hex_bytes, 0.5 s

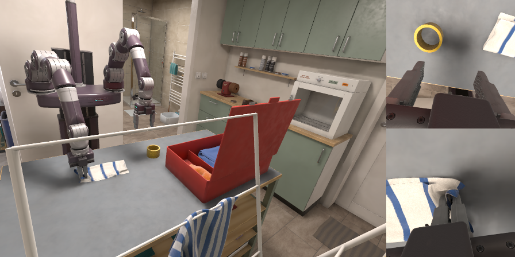R -427 608 748, 1 100 1, -79 1 -61, 8. L -210 422 984, -1 100 0, -78 0 -62, 80. Base. Camera 1462, 5 38 92, 99 -13 0

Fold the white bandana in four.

7FA79D770800800800EE4800800800800800800253800800800
